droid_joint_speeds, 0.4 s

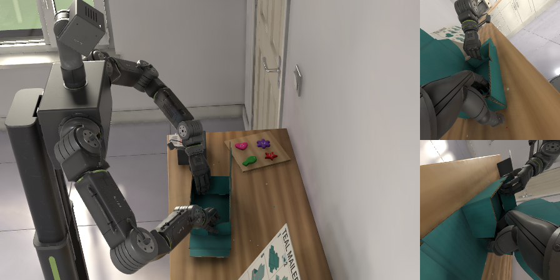R joints 40 51 -84 109 28 -26 -15, 432 -110 28, 48 -4 -88, 10 99 1, 0, tips 5 34 102, 14 42 105, 5 38 53, -9 36 47, -18 35 43. L joints 37 51 -75 108 70 -37 -29, 388 104 36, 2 -5 -100, -25 97 -6, 56, tips 13 -5 105, 18 -73 105, 3 -74 105, -11 -76 102, -23 -75 92. Torso joints 890. Base. Camera 363 -1424 1397, 4 80 -60, 100 -6 -2

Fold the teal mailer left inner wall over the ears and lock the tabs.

[0.00, 0.00, 0.00, 0.00, 0.00, 0.00, 0.00, 1.00, 0.000, 0.000, 0.000, 0.000, 0.000, 0.000, 0.000, 0.000, 0.000, 0.000, 0.000, 0.000, 0.000, 0.000, 0.000, 0.04, -0.01, -0.02, -0.06, 0.21, 0.00, -0.27, 0.41, 0.000, -0.013, 0.000, 0.001, 0.011, 0.000, -0.002, -0.001, 0.000, -0.001, -0.008, -0.001, 0.000, 0.013, -0.001, 0.000, 0.000, 0.000, 0.000]
